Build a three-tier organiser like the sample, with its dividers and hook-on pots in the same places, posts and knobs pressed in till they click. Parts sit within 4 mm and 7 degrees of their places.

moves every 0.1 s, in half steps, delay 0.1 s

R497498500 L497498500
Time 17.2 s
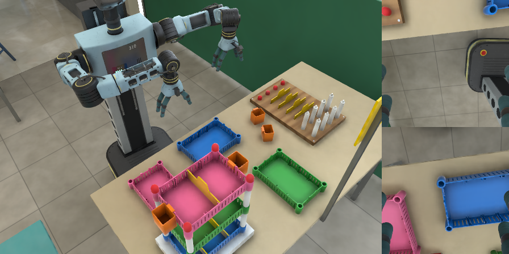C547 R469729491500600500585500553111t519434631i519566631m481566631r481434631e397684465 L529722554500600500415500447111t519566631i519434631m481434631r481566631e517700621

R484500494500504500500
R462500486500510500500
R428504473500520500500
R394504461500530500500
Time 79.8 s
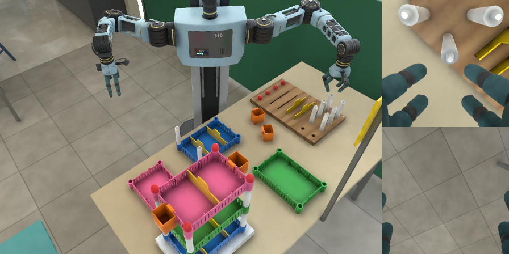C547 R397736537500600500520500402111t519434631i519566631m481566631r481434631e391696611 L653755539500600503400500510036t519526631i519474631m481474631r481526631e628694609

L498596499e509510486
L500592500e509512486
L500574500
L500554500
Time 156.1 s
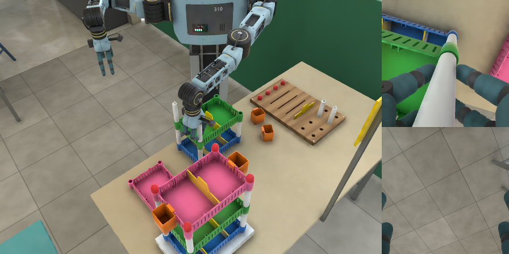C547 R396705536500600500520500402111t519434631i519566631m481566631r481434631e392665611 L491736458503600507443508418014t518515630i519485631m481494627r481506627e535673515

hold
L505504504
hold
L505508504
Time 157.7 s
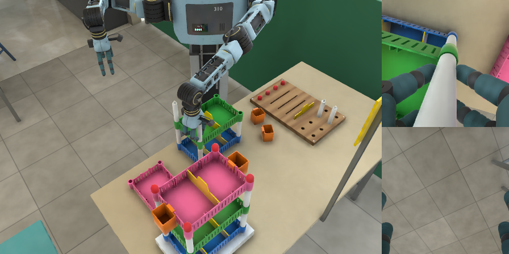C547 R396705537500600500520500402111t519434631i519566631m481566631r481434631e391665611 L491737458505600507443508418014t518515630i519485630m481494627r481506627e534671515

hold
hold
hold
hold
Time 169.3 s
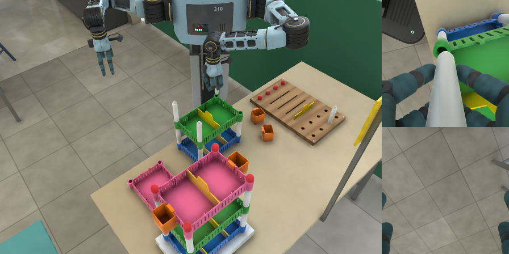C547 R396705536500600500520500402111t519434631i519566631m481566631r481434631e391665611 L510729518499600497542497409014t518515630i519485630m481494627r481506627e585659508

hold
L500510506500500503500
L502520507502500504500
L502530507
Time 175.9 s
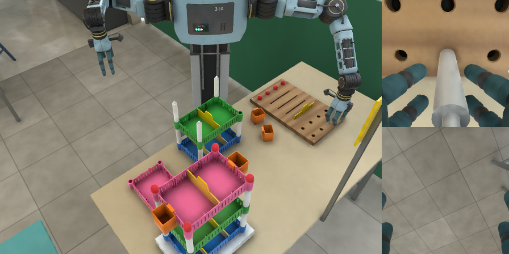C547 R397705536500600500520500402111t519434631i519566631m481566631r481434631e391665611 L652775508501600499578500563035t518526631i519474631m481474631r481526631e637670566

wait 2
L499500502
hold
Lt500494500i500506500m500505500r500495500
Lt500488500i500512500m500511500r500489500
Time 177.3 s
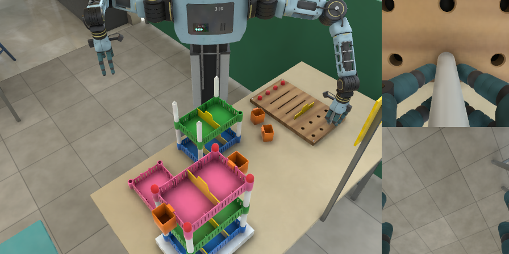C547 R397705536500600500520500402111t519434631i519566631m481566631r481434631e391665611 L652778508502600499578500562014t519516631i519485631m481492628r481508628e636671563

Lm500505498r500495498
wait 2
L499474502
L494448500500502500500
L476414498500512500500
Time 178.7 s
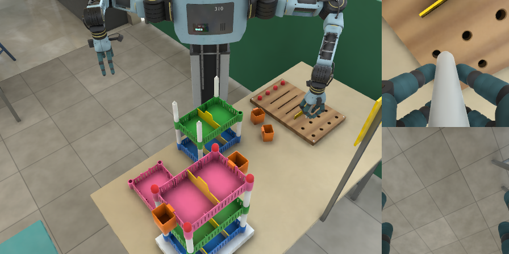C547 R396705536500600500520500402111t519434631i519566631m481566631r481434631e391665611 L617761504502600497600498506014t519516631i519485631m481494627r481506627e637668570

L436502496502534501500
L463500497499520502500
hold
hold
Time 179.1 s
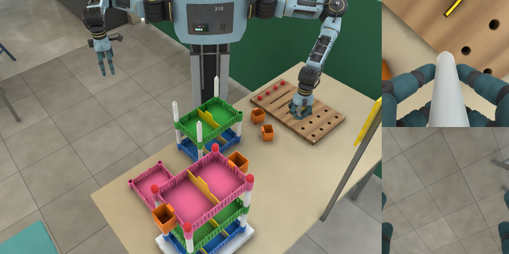C547 R396705536500600500520500402111t519434631i519566631m481566631r481434631e391665611 L606762503502600497599498487014t519516631i519485631m481494627r481506627e636670564

hold
Li501516493
Li501516493
Li501516493 B501498503
Li501516493 B502491512
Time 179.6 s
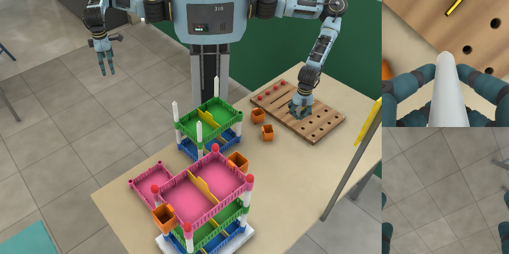C547 R396705536500600500520500402111t519434631i519566631m481566631r481434631e391665611 L606762503501600497599498487014t519516631i519485631m481494627r481506627e636670564

L499500502i502516493 B504481526
Li502516493 B506471540
Li502516493 B508463552
Li502516493 B511456562
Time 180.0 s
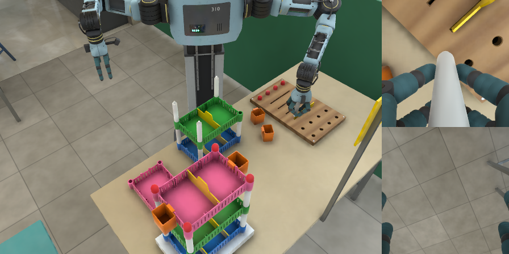C547 R394705525500600500529500404111t519434631i519566631m481566631r481434631e383665602 L605762510501600497600499495014t519516631i519485631m481494627r481506627e631670571

Li502516493 B513451569
Li502516493 B514447574
Li502516493 B514446577
Li502516493 B514446577
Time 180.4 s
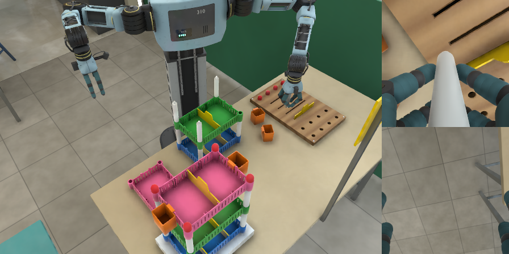C547 R388705497500600500548500412111t519434631i519566631m481566631r481434631e364665571 L599762526502600497599499516014t519516631i519485631m481494627r481506627e613670590

Lt500489496i502516493 B513449573
Li502516493 B512453567
Li502516493 B510459558
Li502516493 B508466548
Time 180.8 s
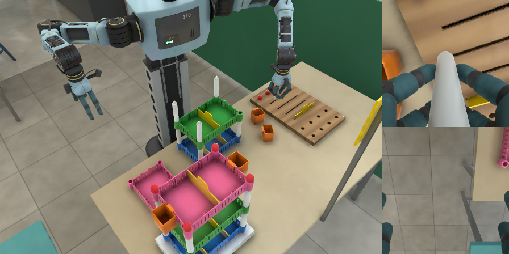C547 R389706467500600500565500424111t519434631i519566631m481566631r481434631e350665535 L589762540503600498593498536014t519516631i519485631m481494627r481506627e589670606

Li502516493 B505475536
Li502516493 B503484523
Li502516493
Li502516493
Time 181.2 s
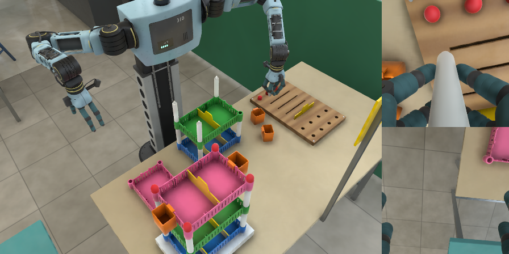C547 R392706454500600500572500430111t519434631i519566631m481566631r481434631e347665514 L584762545503600498589498545014t519516631i519485631m481494627r481506627e576670613

Li502516493
Li503516493
Li503516493
Li503516493
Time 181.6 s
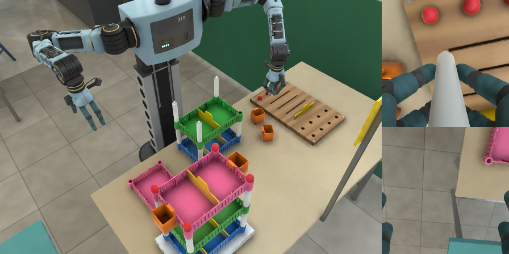C547 R393705455500600500572500430111t519434631i519566631m481566631r481434631e347665514 L585762546503600498590499545014t519516631i519485631m481494627r481506627e576670613

Li503516493
Li503516493
Li503516493
Li503516493
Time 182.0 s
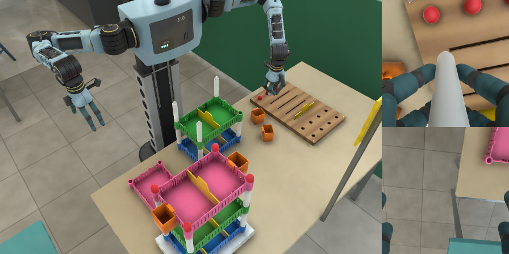C547 R393705455500600500572500430111t519434631i519566631m481566631r481434631e347665514 L585762545503600498590498545014t519516631i519485631m481494627r481506627e576670613

Li503516493
Li503516493
Li503516492
L497482500i503516492
L497458497500502500500i503516493
L481430479500510500500i503516493
L458414451500520500500i503516493
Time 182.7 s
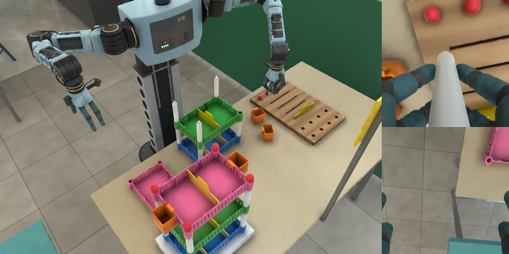C547 R393705455500600500572500430111t519434631i519566631m481566631r481434631e347665514 L585759545503600498590498544014t519516631i519485630m481494627r481506627e575669614

L431414421500532500500i503516493
L413428398500540500500i503516493
L404442385500546500500i503516493
L399448381500548500500i504516493e533500371
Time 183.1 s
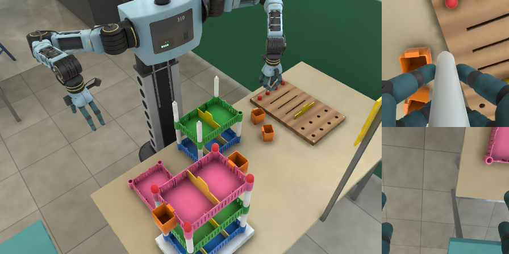C547 R393705455500600500572500430111t519434631i519566631m481566631r481434631e347665514 L575745534503600498596498530014t519516631i519485630m481494627r481506627e578669608

L398450380500548500500t499489496i504516493e525494362
L398450382500548500500i504516493e511488350
L398452382500548500500i504516493
L399450384500548500500t500489496i504516493
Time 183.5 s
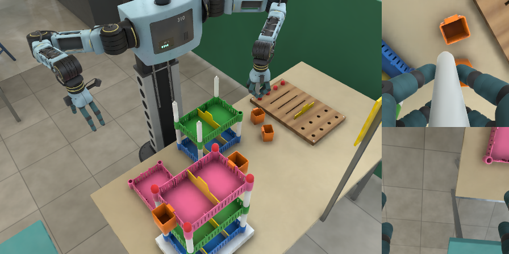C547 R393705455500600500572500430111t519434631i519566631m481566631r481434631e347665514 L558736513503600498600498501014t518516631i519485630m481494627r481506627e583668584

L406454392499546502500i504516493
L415458402499540502500i504516493
L436476427499530502500i504516493
L459498455497520500500i504516493
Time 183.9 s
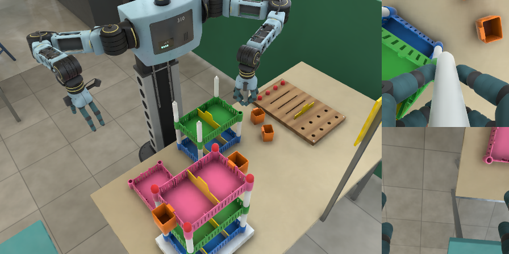C547 R393705455500600500572500430111t519434631i519566631m481566631r481434631e347665514 L541728493502600498596498474014t518516631i519485630m481494627r481506627e579666560

L480510480i504516493
L494510495i503516493
Li503516493
Li503516493
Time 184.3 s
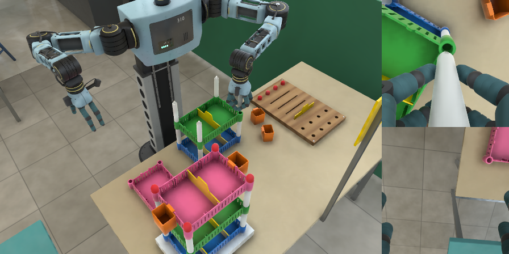C547 R393705455500600500572500430111t519434631i519566631m481566631r481434631e347665514 L535729487502600497594497465014t518516631i519485630m481494627r481506627e576667553

Li503516493
Li503516493
Li503516493
Li503516493
L503498505i503517493
Li503517493
Li503516493
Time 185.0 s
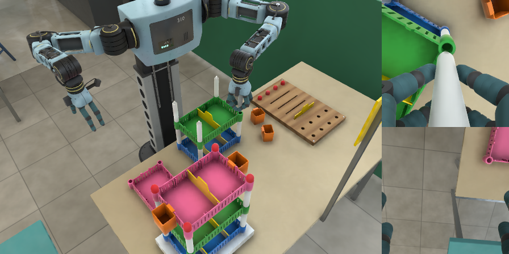C547 R393705455500600500572500430111t519434631i519566631m481566631r481434631e347665514 L536729487502600497594497465014t518516631i519485630m481494627r481506627e576667553

Li503517493
Li503517493
Li503517493
L502502504i503517493
L505512507i503517493
L506522508500500503500i503517493e502504504
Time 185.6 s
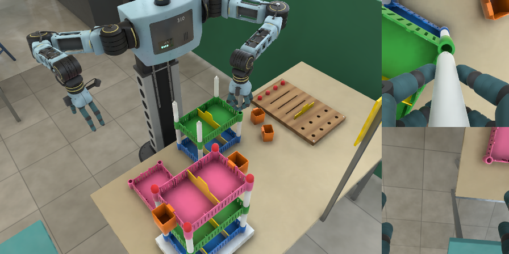C547 R393705455500600500572500430111t519434631i519566631m481566631r481434631e347665514 L536729487502600497594497465014t518516631i519485630m481494627r481506627e576667553

L506530508i503517493
L505532507i503517493
L502532504i503517493
L499532504i503517493
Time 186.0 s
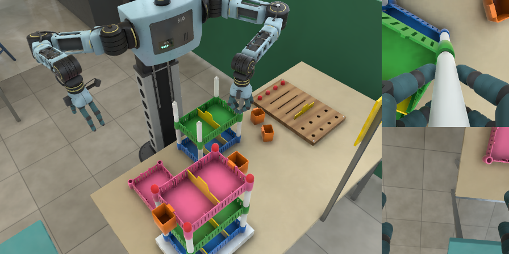C547 R393705455500600500572500430111t519434631i519566631m481566631r481434631e347666514 L537733488500600497594499465014t518516631i519485630m481494627r481506627e576668554

L500532503i503517493
L500530503i503517493
L502530504t501488496i500515494
hold
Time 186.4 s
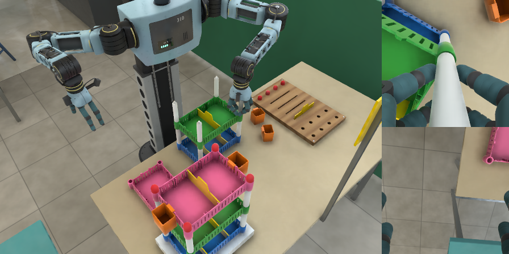C547 R392705455500600500572500430111t519434631i519566631m481566631r481434631e347665514 L537737488501600497594498465013t518516631i519486630m481494627r481506627e576670554

hold
R519514487502514501500t500507500i500493500m500493500r500507500 L502518504t500492497i500511496m500504498r500497498
R533530470503528503500t500512500i500488500m500488500r500512500 L502508504t500498499i500503499m500501499r500499499
R555554447505550504500t500511500i500489500m500489500r500511500 L502502504t500501500i500499500m500499500r500501500
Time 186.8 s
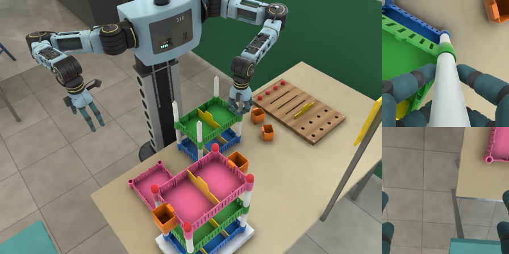C547 R393706455500600500570500429111t519436631i519564631m481564631r481436631e347665513 L537737488501600498594498465014t518516631i519486630m481494627r481506627e576670553

R571572432505566504500t500511499i500489499m500489499r500511499 L503498503t500503500i500497500m500496500r500503500
R583586423505578504500t500511500i500489500m500489500r500511500 L500494503t500505500i500495500m500493501r500507501
R587590419506584502500t500511500i500489500m500489500r500511500 L500488503t500508500i500491500m500488502r500512502
R588592417506586502500t500512500i500488500m500488500r500512500 L500468503t500505500i500493501m500488503r500512503
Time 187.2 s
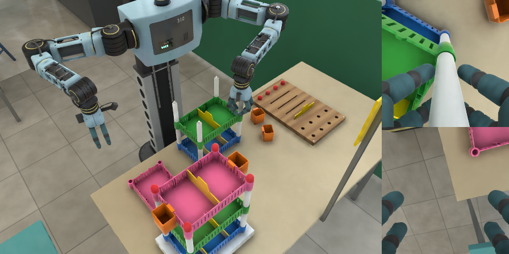C547 R405720442498600505536505407078t519453631i519548631m481548631r481452631e350664496 L537736488501600497594499465023t518521631i519481630m481489628r481511628e576670554

R588594417507586501500t500512500i500489500m500489500r500511500 L500444503m500490502r500510502
R588594417506586500500t500512500i500489500m500489500r500511500 L500406503i500499500e503458505
R588594417506586500500t500512500i500488500m500488500r500512500 L500378506m500496501r500504501e500444503
R588594417505586497500t500512500i500488500m500488500r500512500 L502356510500498500500
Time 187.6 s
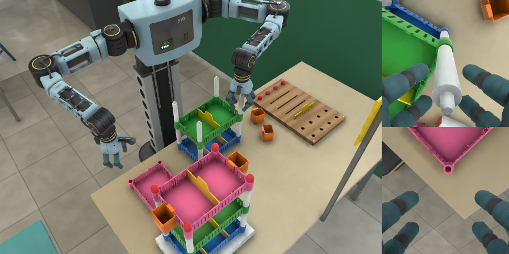C547 R420736427501599511485511402050t519468631i519535631m481535631r481465631e362667474 L537725488501600497594498465032t518524631i519476631m481478630r481522630e577666555

R587596419504586495500t500505500i500488500m500488500r500512500e599538424 L506352518500496500500
R583598421504582495500t500505500i500494500m500494500r500506500e601538436 L517356538500488500500
R575600427501576496500t500501500 L530370564503478500500
R556600446500558497500t500508498i500490497m500490497r500510497 L544404597503466500500
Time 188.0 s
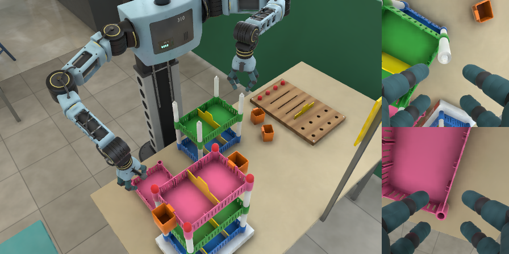C547 R435753413509599514440517422030t519477631i519524631m481524631r481476631e379673460 L538700491501600496595498470032t518524631i519476631m481476631r481524631e577656558

R536596467498538496500t500501499i500498499m500498499r500502499 L556440620503458503500
R517580486t500506498i500490497m500490497r500510497 L563480637503454503500
R507558495t500498501i500502501m500502501r500498501 L566506642504450501500
R503532500 L565522644504450501500
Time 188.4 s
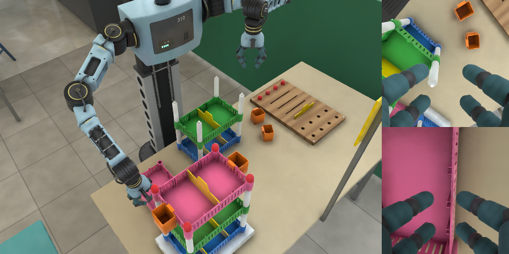C547 R442769407513598513425518437018t519482630i519517630m481517630r481483630e392681456 L548691511501600497600499493032t518524631i519476631m481476631r481524631e581653576

R500514500497502500500 L566528642504450501500
L566530642504450501500
Rt500499500 L566532642504450501500
L563532642503450500500e426544652
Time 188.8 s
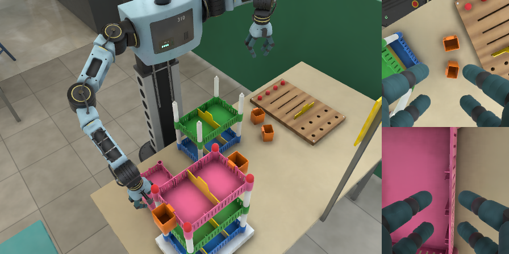C547 R442772407513598512424518437025t519480631i519521631m481521631r481479631e394683456 L560695535501600498597500523032t518524631i519476631m481476631r481524631e579660604

Re503498497 L563532642503450500500e408548640
L562530641504450501500
L561530635503450503500e391526607
L555528625503456503500e393500590
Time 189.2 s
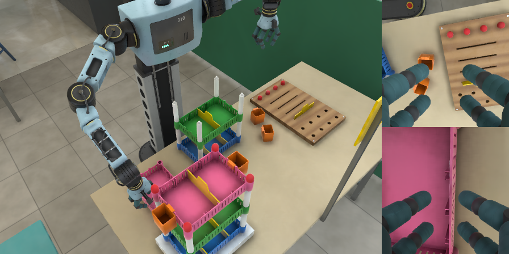C547 R442772407513598512424518437025t519479631i519521631m481521631r481479631e394683455 L571701559500600499586500550032t518524631i519476631m481476631r481524631e564668630

L547524608503462500500e404478571
L537516583504470498500e429470547
L527510562504478498500e451476527
L516506534
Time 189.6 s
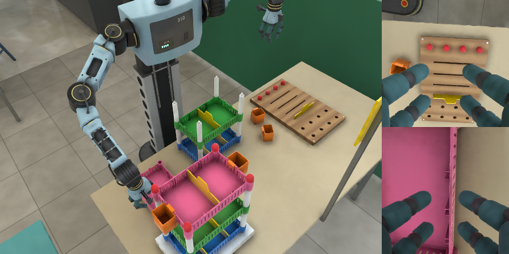C547 R442772407513598511424518437025t519479631i519521631m481521631r481479631e394683455 L579705576500600499573501568032t518524631i519476631m481476631r481524631e547666643

L507504516
hold
hold
hold
hold
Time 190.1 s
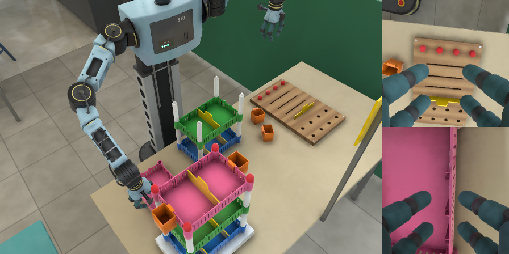C547 R442772407513598511424518437025t519479631i519521631m481521631r481479631e394683455 L580705579500600500571500570032t518524631i519476631m481476631r481524631e544665645

hold
hold
R497498503 L497500500
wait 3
R490512512
R483524520500502500500
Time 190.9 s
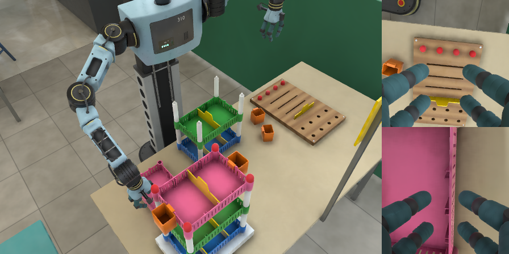C547 R442772407513598511424518437025t519479631i519521631m481521631r481479631e394683455 L580705579500600500571500570032t518524631i519476631m481476631r481524631e544665645

R482540521
R488548514
R495550506500502500500
R499546502
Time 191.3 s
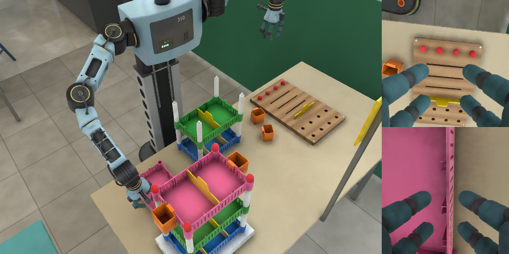C547 R439778410513598511424518438025t519479631i519521631m481521631r481479631e393685456 L580705579500600500571500570032t518524631i519476631m481476631r481524631e544665645

R499530502
hold
L497498503
hold
